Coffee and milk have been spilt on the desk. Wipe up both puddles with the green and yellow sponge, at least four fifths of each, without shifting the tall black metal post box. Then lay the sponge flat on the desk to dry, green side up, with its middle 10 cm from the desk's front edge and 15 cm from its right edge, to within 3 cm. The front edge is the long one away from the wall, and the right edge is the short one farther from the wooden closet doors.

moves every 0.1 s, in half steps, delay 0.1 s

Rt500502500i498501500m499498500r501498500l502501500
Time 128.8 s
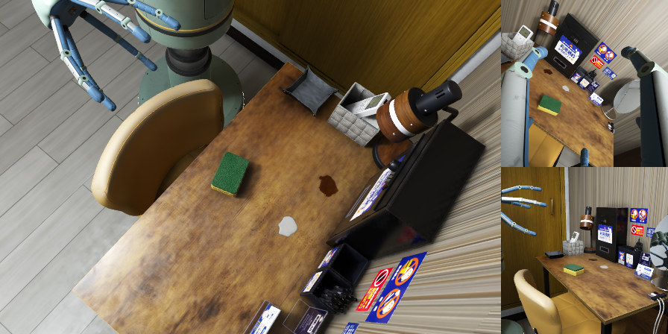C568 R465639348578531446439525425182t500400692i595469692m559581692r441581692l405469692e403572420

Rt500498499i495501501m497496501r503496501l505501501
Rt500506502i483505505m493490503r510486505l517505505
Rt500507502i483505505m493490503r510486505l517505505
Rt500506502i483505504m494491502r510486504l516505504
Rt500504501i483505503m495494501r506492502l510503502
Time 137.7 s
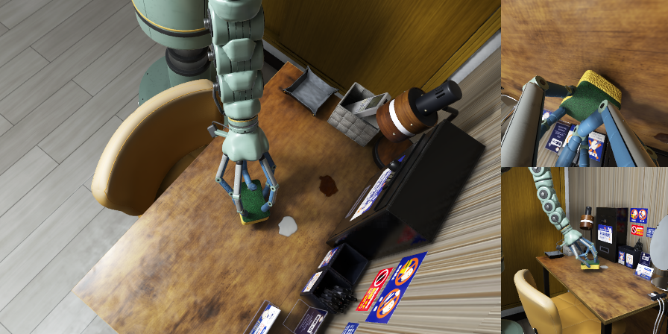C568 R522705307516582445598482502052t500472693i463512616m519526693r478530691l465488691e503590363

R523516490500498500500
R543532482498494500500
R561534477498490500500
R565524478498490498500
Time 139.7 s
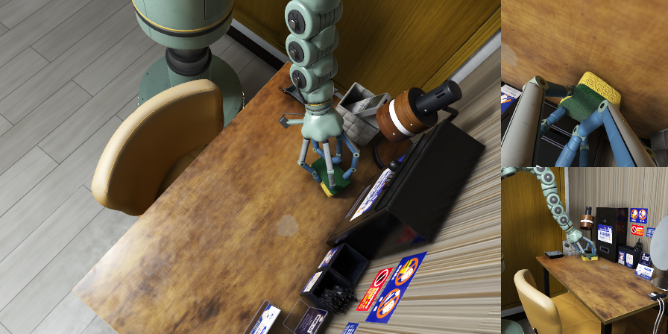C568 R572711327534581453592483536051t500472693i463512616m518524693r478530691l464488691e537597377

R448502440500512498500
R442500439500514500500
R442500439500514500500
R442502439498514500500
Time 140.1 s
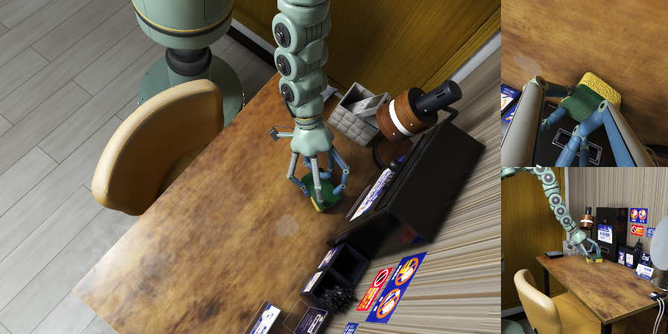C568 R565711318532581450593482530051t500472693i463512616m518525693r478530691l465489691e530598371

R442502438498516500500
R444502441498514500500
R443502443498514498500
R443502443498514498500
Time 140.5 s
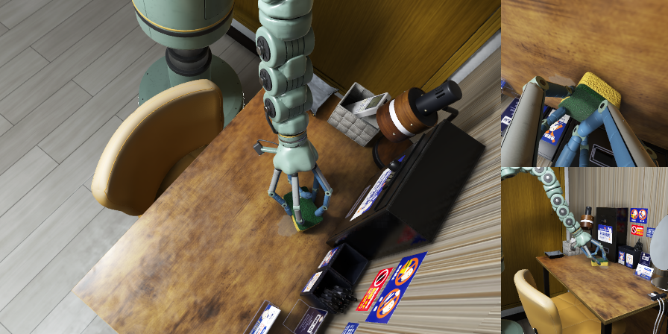C568 R552711304526580447596482520051t500472693i463512616m518525693r478530691l465489691e522599364

R444500441498514500500
R442496441498514500500
R439486454498514500500
R433474468498514500500
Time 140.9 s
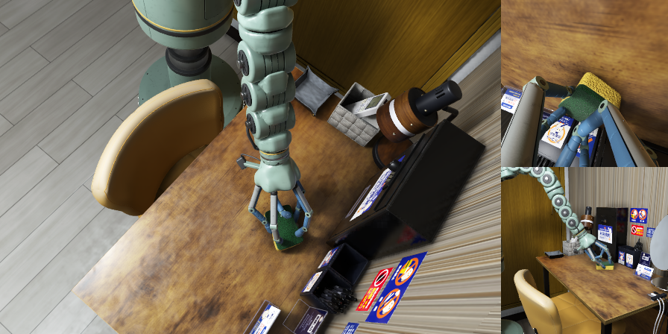C568 R542711294522580444597481512051t500473693i463512616m518525693r478530691l465489691e514601359

R424458475500514500500
R417450483500514500500
R423452488500514500500
R435462492500512502500
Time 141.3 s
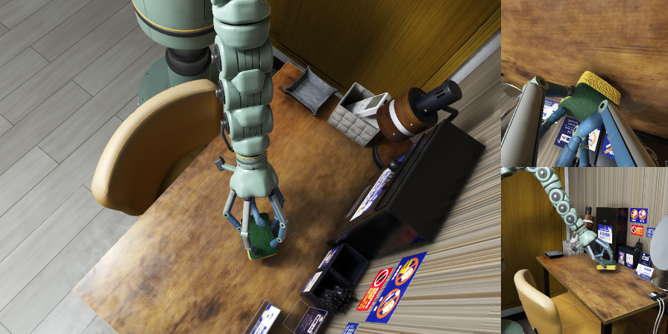C568 R527704287517580442598481502051t500472693i463512616m518525693r478530691l465489691e504594357

R462474493
R485490497
hold
hold
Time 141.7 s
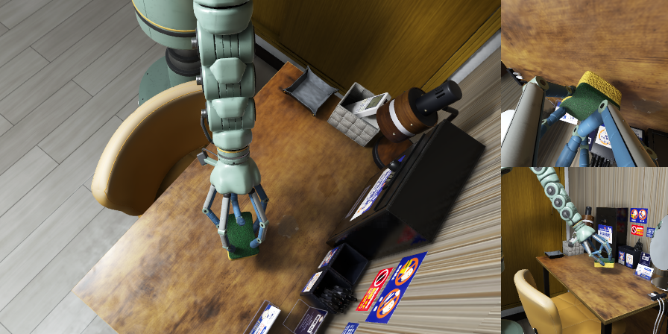C568 R515697286513580441598482496051t500472693i463512616m518525693r478530691l465489691e499589358

hold
hold
R474502491500506500500
R445504480500510498500
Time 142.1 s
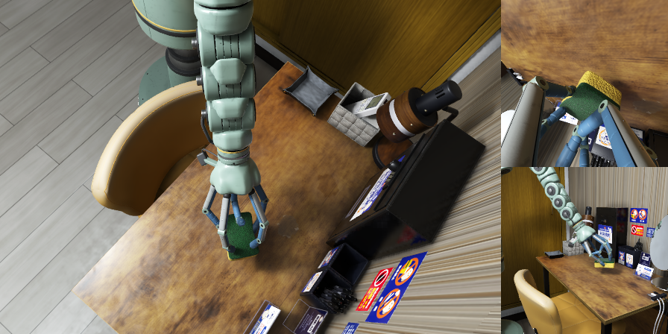C568 R515698286512580441598482496051t500472693i463512616m518525693r478530691l465489691e499589357

R419506470500514498500
R407508468498516500500
R400508467498516500500
R400508467498516500500
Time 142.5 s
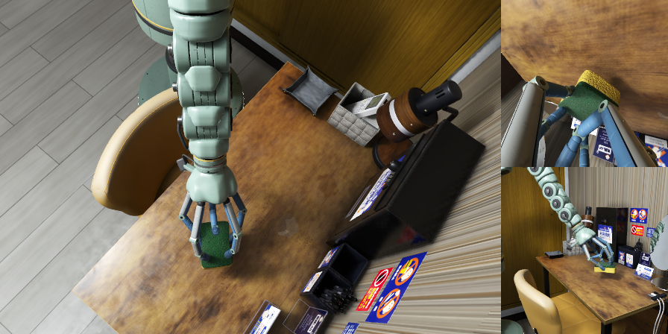C568 R500699280507579440597481487051t500472693i463512616m518525693r478530691l465489691e490591355

R400508464498518500500
R400512464498518500500
R413528471498514500500
R435538477498510500500
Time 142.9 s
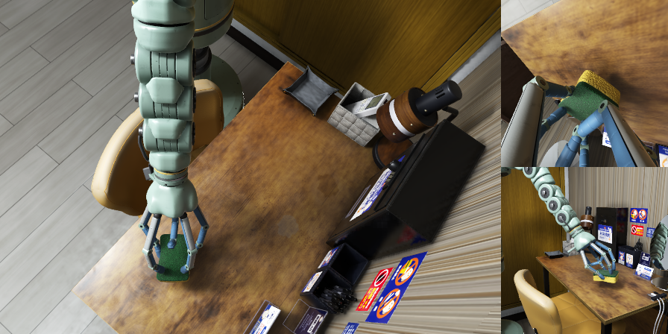C568 R479701274500579438595481475051t500472693i463512616m518525693r478530691l465489691e479596352

R465542484498506500500
R485542497
R496526501
hold
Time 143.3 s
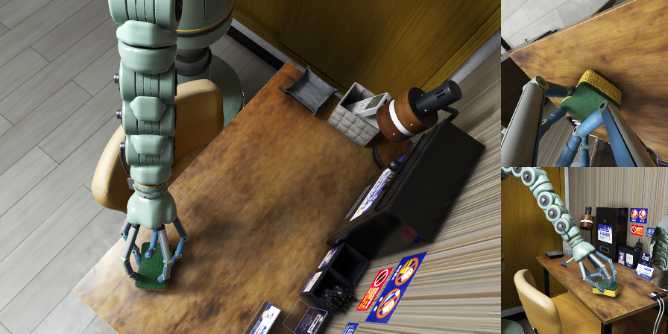C568 R470708271497579438594481471051t500472693i463512616m518525693r478530691l465489691e474605350

hold
R500500498
hold
hold
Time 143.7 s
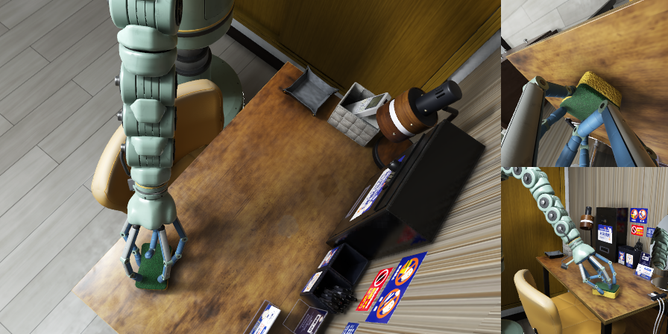C568 R469710270497578438594481471051t500472693i463512616m518525693r478530691l465489691e474606350

hold
Rt500488500m506508500r493510500l489496500
hold
Rt500488499m506508499
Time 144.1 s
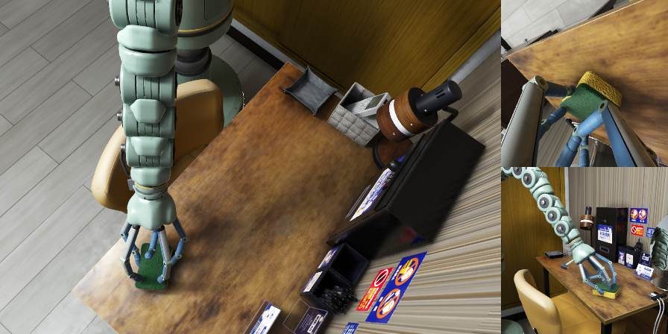C568 R469710270497578438594481471057t500468693i463512616m520527693r477532692l462488691e474606350

R500500500t500487499m506509499
Rt500486499m507509499
Rt500487499m507510499
Rm506508499
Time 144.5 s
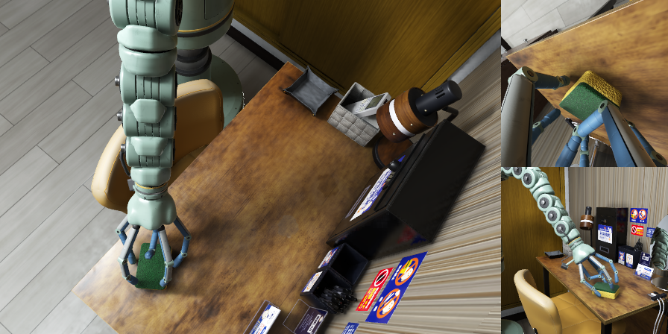C568 R469710270497578438594481471086t500450692i463512616m528539692r472539691l454485691e474606350

hold
hold
hold
R499470506
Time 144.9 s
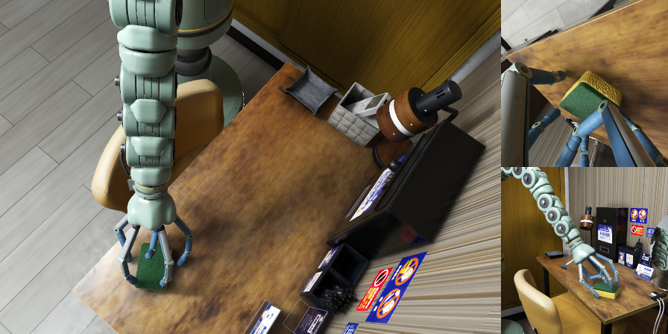C568 R469710270497578438594481471097t500442691i463512616m534547691r472539691l454485691e474606350

R500442512
R501440514502500500500
R500464512
R499470504
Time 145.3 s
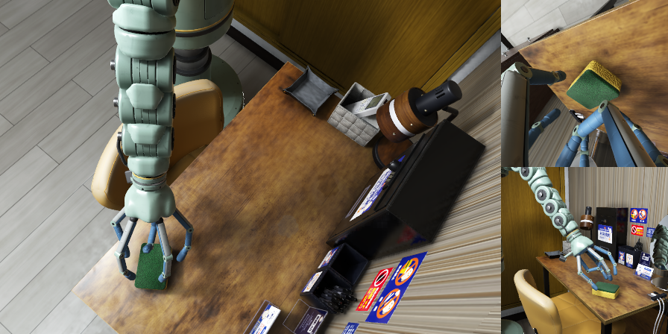C568 R469701273497578438594481471097t500442691i463512616m534547691r471539691l454485691e473597352

R503468504e503478516
R503470504e509488527
R502474510
R496476511
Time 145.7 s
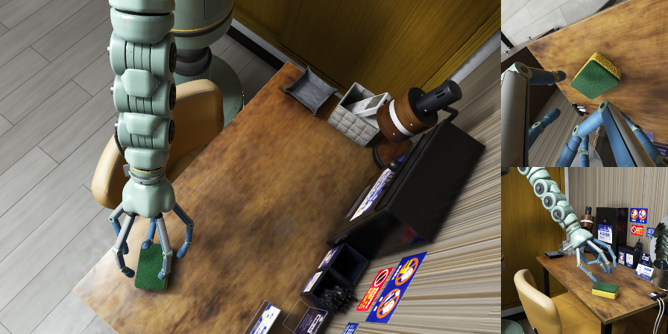C568 R470695273497578438594481471097t500442691i463512616m534547691r471539691l454485691e474592354

R495484507
R498494502
hold
hold
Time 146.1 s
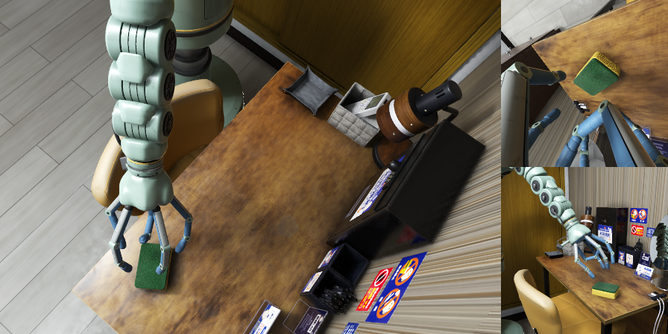C568 R469691275497579438594481471097t500442691i463512616m534547691r471539691l454485691e474590359

R500500498
hold
R500494500t500504500i523492543m498497500r497504500l495498500
R502476510t500498500i589471575m501501500r494509500l489497500
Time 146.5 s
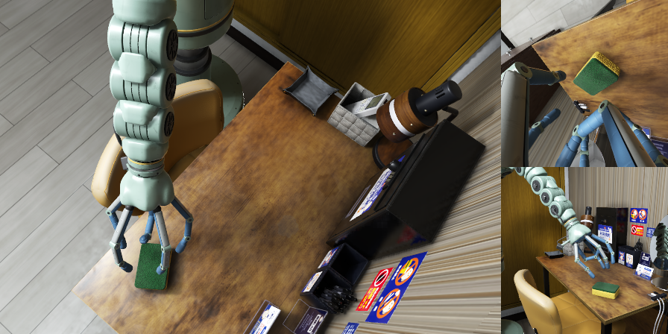C568 R470691275497579439594481471097t500442691i463512616m534547691r471539691l454485691e475591359

R502460524t500492500i593470563m504506500r491513500l485495500e501480540
R502462532502500500500t500485500i572477525m508511500r490514500l484495500e493476542
R501466528504502499500t500484500i537488502m510513500r490514500l484495500e483468530
R501468526t500483500i523492500m510514500r490514500l484495500e471464522
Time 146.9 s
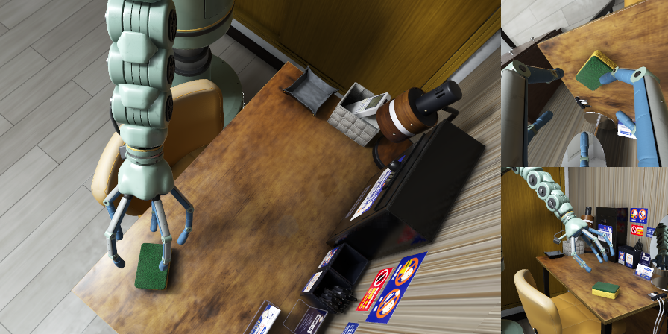C568 R470684279497579438594481471118t500435691i555482692m538552691r462553692l438480692e474587366

R502462522502500500500t500484500i520494500m510514500r490514500l484495500e466460516
R500464522t500489501i517495500m510514500r490514500l484495500e465464521
R499468518t500488501i516495500m510514500r490513500l484495500e472470515
R498484513t500490501i512496500m507510500r493510500l488496500
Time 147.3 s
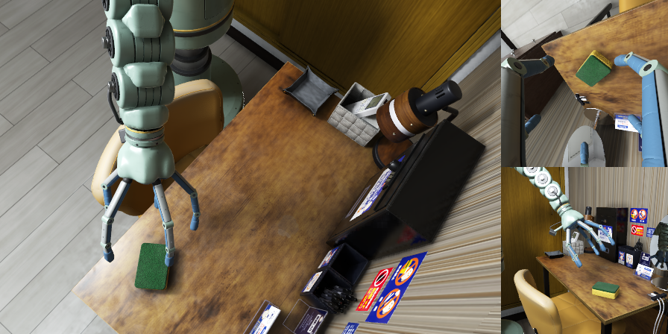C568 R470677284497580439593481470163t500413692i584473692m552571692r448572692l416473692e468580371

Rt500493500
Rt500494499i501500500r499501500
hold
hold
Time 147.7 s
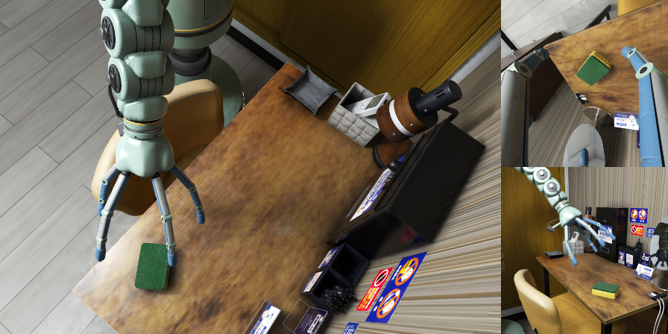C568 R470675285497580440593481470182t500402692i596469692m559581692r441581692l404469692e466578372

hold
hold
hold
hold
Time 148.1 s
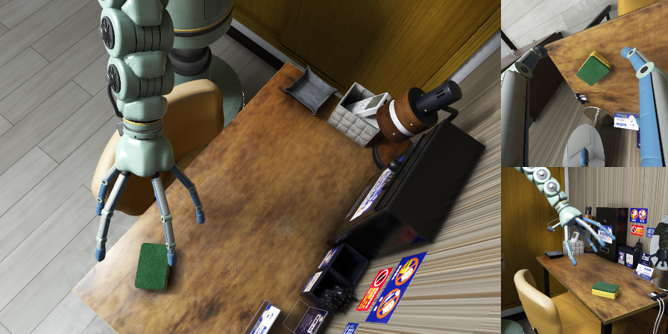C568 R470675285497580440594481470182t500399692i595469692m559581692r441581692l404469692e466578372

hold
hold
hold
hold
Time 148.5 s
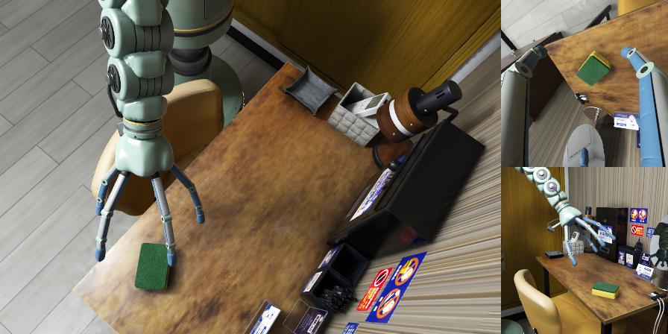C568 R470675285497580440594481470182t500399692i595469692m559581692r441581692l404469692e466578372

hold
hold
hold
hold
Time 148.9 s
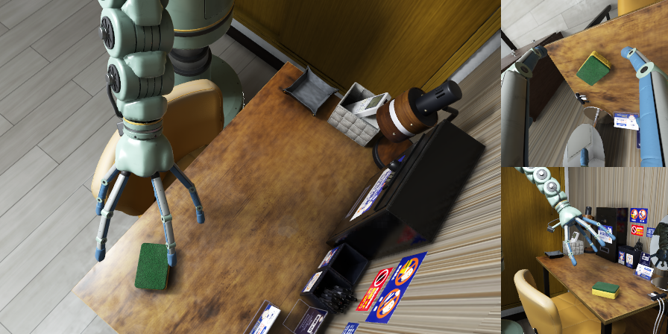C568 R470675285497580440594481470182t500399692i595469692m559581692r441581692l404469692e466578372

done
